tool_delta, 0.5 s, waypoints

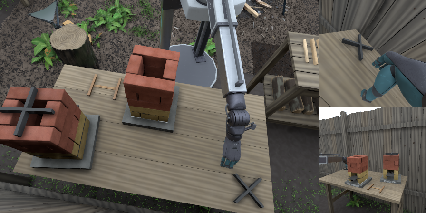R 366 906 187, -1 100 0, 1 0 -100, 79, tips 15 1 122, 21 94 122, 4 94 123, -13 95 119, -28 94 102. Base. Camera 990, 4 90 44, 100 -4 0

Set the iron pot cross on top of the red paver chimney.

R507504508500500500500t500500500i500500500m500500500r500501500l500500500 B500500500
